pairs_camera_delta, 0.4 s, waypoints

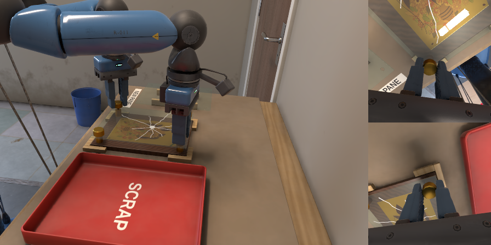R -7 28 644, -5 88 47, -25 44 -86, 24. L -178 -56 781, -5 88 47, -84 22 -50, 23. Base. Camera 401, 5 -88 -47

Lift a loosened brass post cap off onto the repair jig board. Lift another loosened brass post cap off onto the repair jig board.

R: position x=+0 y=-3 z=-2 rotation rx=+0.1 ry=-2.0 rz=-1.0 grip=-9 | L: position x=+0 y=-4 z=-2 rotation rx=+0.1 ry=-2.0 rz=-1.1 grip=-10 | base forward=+0 left=+0 turn_left=+0.0
